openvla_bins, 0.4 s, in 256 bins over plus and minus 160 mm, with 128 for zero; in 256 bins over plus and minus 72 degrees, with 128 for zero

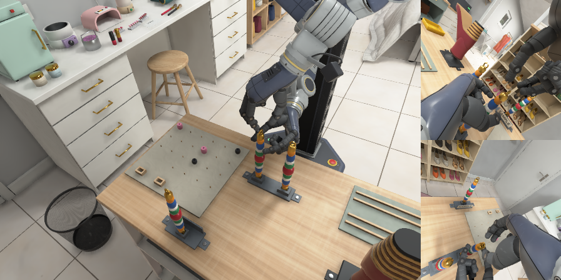R 124 -42 619, 10 70 71, -99 14 0, 23, tips 15 28 124, 24 66 125, 6 66 125, -10 40 66, -21 39 60. L 130 10 676, -87 49 -12, -43 -61 66, 20, tips 15 -22 124, 15 -72 125, 6 -43 74, -10 -40 66, -21 -39 59. Base. Camera 652, -9 -70 -71

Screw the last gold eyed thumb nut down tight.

113 104 143 128 128 128 62 128 128 128 128 128 128 128 128 128 128 128 128 128 128 128 150 116 130 127 127 128 54 128 128 128 128 128 128 128 128 128 128 128 128 128 128 128 128 128 128
